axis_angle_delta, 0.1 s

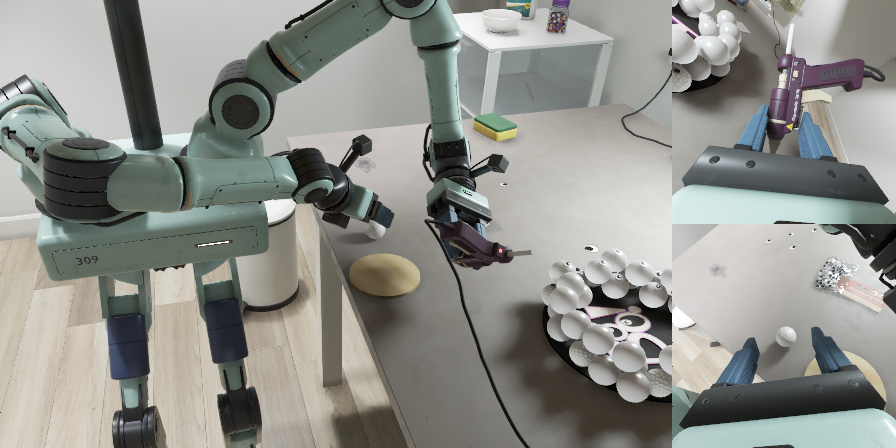R 57 360 71, -51 56 -65, 74 68 1, 74. L 245 465 93, 93 -23 -29, -6 -86 50, 43. Camera 953 92 635, -82 20 -53, 23 97 0

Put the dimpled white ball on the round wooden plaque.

right rotation: -0.40 0.80 0.45 0.2
left position: 0.0 0.0 0.0; rotation: -0.23 -0.97 -0.05 0.2; gripper: 3.3
